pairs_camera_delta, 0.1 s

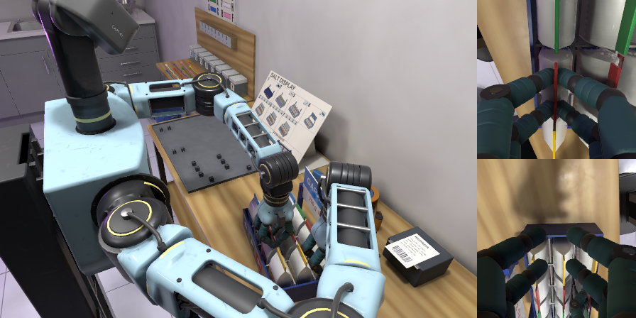R 185 219 673, 0 82 58, -98 13 -18, 18, tips 18 -17 131, 19 17 131, -19 17 131, -19 -17 131. L 88 201 824, 1 81 59, 97 -15 19, 0, tips 18 5 131, 19 -7 130, -19 -7 130, -19 5 130. Base. Camera 768, -1 -82 -57

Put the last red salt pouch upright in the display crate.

R: position x=+0 y=-8 z=-19 rotation rx=-0.1 ry=+0.0 rz=+0.0 grip=+1 thumb thumb_x=+0 thumb_y=+0 thumb_z=+0 index index_x=+0 index_y=+0 index_z=-1 middle middle_x=+0 middle_y=+0 middle_z=+0 ring ring_x=+0 ring_y=+0 ring_z=+0 | L: position x=+1 y=+0 z=-1 thumb thumb_x=+0 thumb_y=-5 thumb_z=-2 index index_x=+0 index_y=+11 index_z=-5 middle middle_x=+0 middle_y=+10 middle_z=-5 ring ring_x=+0 ring_y=-9 ring_z=-5 | base forward=+0 left=+0 turn_left=+0.0
